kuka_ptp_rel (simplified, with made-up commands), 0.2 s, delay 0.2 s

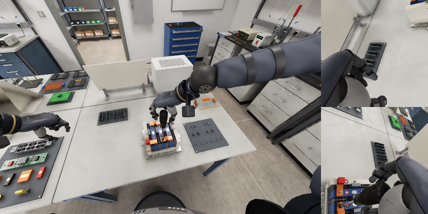R joints 125 37 -122 126 97 -32 18, 404 -30 305, 0 -1 -100, 38 93 0, 44, tips 15 17 124, 24 76 126, 6 76 125, -10 40 66, -21 39 60. L joints 110 105 -112 122 97 -56 -21, 389 401 243, 0 0 -100, -82 57 0, 19, tips 15 -23 125, 16 -70 125, 6 -43 74, -10 -40 66, -21 -39 59. Torso joints 863. Base. Camera 128 -3 674, 67 -4 -74, -5 -100 0

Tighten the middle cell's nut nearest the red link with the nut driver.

R: PTP_REL {A1 -12.97, A2 -1.07, A3 14.21, A4 -7.18, A5 7.36, A6 -14.71, A7 -23.22}
R: GRIP(44.6)
L: PTP_REL {A1 0.00, A2 0.10, A3 0.01, A4 0.04, A5 0.01, A6 -0.01, A7 -0.07}
L: GRIP(18.6)
